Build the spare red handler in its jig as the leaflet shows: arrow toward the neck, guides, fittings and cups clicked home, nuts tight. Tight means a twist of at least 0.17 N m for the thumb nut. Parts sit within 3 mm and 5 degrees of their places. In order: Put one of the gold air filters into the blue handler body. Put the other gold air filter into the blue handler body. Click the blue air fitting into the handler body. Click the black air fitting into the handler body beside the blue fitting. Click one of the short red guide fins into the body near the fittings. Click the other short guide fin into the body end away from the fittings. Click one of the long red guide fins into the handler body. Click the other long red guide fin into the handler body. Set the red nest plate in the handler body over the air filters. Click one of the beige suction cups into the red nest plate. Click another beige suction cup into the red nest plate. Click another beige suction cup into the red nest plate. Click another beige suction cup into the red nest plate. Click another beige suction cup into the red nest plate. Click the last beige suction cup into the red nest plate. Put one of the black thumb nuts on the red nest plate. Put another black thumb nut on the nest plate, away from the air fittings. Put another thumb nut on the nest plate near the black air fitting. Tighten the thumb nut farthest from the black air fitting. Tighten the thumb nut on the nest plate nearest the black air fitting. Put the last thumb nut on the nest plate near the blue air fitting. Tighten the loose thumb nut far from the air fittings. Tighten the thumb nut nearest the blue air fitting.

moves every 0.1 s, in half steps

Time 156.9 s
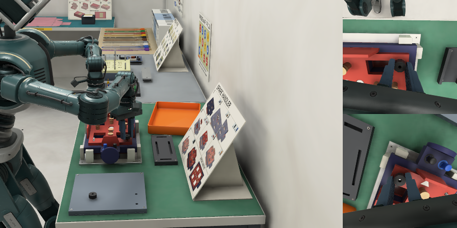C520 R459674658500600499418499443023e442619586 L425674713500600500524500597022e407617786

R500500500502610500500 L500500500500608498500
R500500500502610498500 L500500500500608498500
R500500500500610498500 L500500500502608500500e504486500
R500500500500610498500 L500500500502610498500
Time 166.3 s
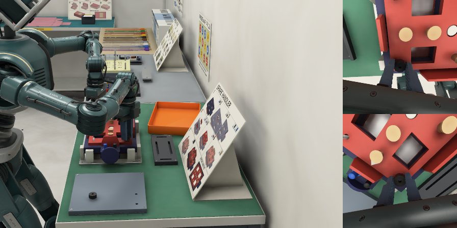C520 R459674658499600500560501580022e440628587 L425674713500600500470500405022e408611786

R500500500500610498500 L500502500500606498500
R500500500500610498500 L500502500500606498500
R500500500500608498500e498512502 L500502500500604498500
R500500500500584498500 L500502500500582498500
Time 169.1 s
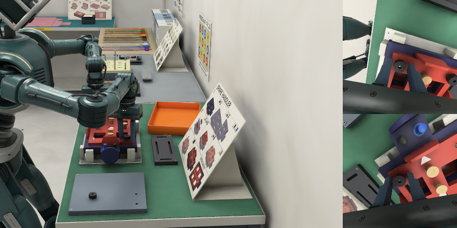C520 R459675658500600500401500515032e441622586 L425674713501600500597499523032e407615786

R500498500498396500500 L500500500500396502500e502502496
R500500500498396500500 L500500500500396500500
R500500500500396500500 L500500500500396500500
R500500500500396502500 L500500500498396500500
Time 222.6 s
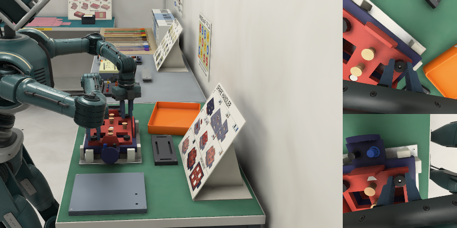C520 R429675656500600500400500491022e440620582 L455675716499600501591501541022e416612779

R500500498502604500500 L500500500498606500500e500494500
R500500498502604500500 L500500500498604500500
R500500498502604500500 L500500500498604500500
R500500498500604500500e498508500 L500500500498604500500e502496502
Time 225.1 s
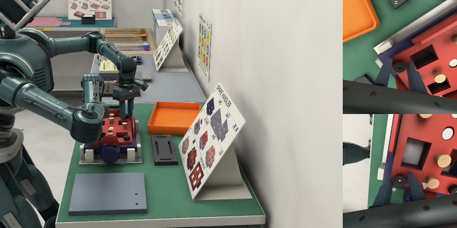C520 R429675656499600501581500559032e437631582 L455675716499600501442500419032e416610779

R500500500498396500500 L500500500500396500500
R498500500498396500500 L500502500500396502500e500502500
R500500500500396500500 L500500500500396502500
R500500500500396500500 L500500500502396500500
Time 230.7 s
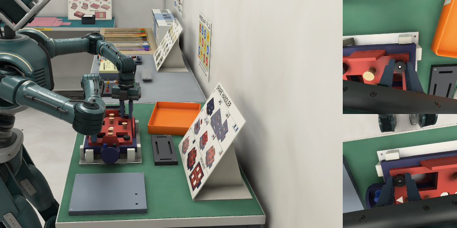C520 R429675656499600500491500600022e438626582 L455675716499600501595501469022e416612779

R500500500502610500500 L500500500498610500500
R500500500502610500500 L500500500498608500500
R500500500502610500500 L500500500498608500500
R500500500502602500500 L500500500500602500500e502494498
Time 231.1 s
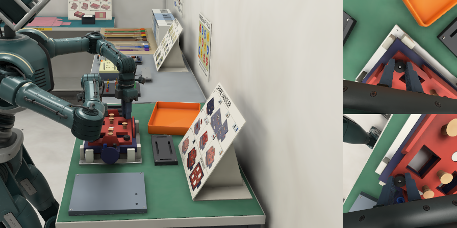C520 R429675656499600500567500574022e437631582 L455675716499600500543501410022e416611779

R500500500500566500500 L500500500500566500500
R500500500500526500500
hold
hold
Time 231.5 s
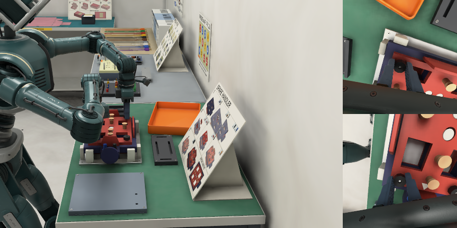C520 R429675656499600500585501553023e437632582 L455675716499600501516501401023e416610779

R500500500500502500515 L500500500500502500514
R500500500500502500509 L500500500500502500509
hold
hold
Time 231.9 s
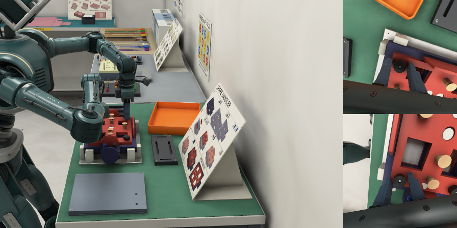C520 R429675656499600500585501552032e437632582 L455675716499600501515501401032e416610779

R500492500 L500492500
R500476500 L500478500
R500456492e506470492 L496460508
R505442476e505442474 L489442521
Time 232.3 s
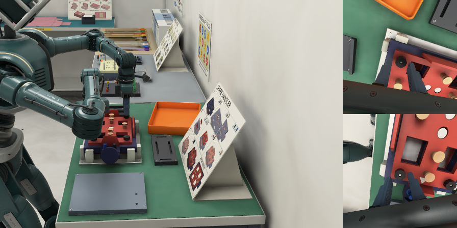C520 R430669654499600500585500552032e438629582 L454669717499600501515501401032e415608780

R510438456e494436454 L482436541500502500500
R515442439e477452437 L473442559
R518450429 L469450569
R520458425500500500500 L466458574500502500500
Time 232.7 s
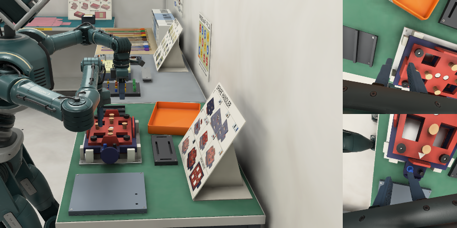C520 R433657641500600501586500552032e433618569 L448657730499600500514500401032e405603788

R520466427 L468466573
R517478435 L473478563
R512490453 L480490545
R509500470 L487502529
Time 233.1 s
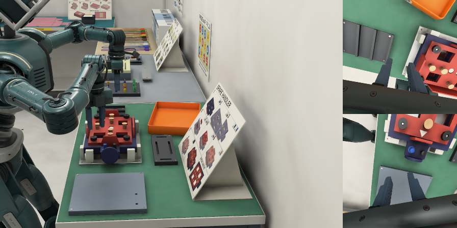C520 R436653629500600501585500552032e424615557 L443653742499600500514500401032e392603796

R505504484 L493506516500500500500
R502504494500500500500
L500500502
hold
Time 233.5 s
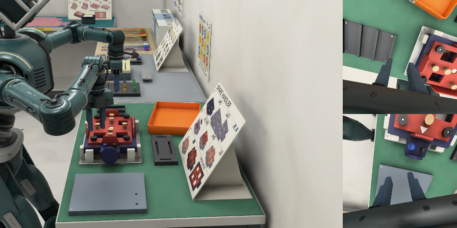C520 R437653627500600501585500552032e422615555 L442653744499600500513500401032e390603797

R500500500
hold
hold
hold
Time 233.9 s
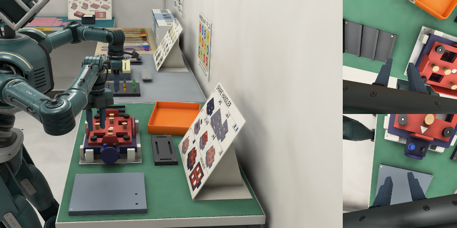C520 R437653627499600501585500552032e422615555 L442653744499600500513500401032e390603797

hold
hold
hold
hold
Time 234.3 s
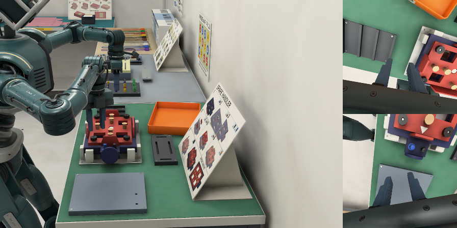C520 R437653627499600501585500552032e422615555 L442653744499600500514500401032e390603797

done
